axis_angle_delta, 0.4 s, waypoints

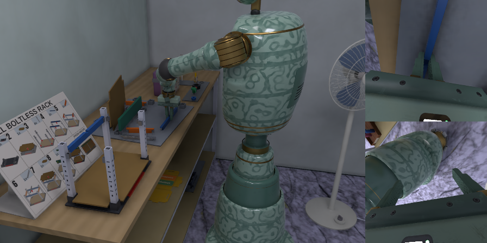R 77 -342 599, 0 49 -87, 1 -87 -49, 110. L 483 -14 823, 0 0 -100, 97 25 0, 11. Base. Camera -418 1367 1566, 46 -78 -42, -86 -50 -2

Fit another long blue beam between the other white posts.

right position: 0.0 0.0 0.0; rotation: -0.71 -0.69 0.14 0.4
left position: 0.0 0.0 0.7; rotation: 0.79 0.61 0.07 0.3; gripper: 0.0
base: 0.0 0.0 0.1
